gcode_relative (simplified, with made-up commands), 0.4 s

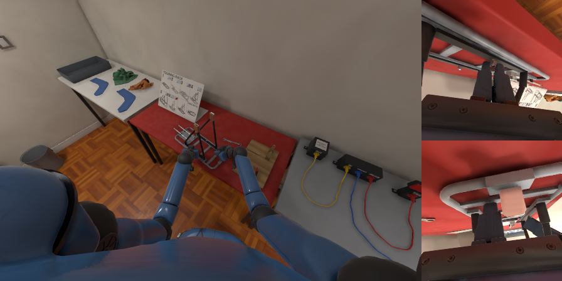R 615 59 24, 38 59 -71, -84 55 0, 0. L 610 208 38, 75 3 -67, -5 100 -1, 9. Base. Camera 102 12 805, 61 10 -78, 17 -99 0

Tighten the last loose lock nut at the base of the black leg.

T1 G91 G1 X0.0 Y0.0 Z0.0 A0.0 B0.0 C0.0 S0.4
T2 G91 G1 X0.4 Y-0.2 Z-0.7 A0.2 B0.0 C-18.4 S0.0
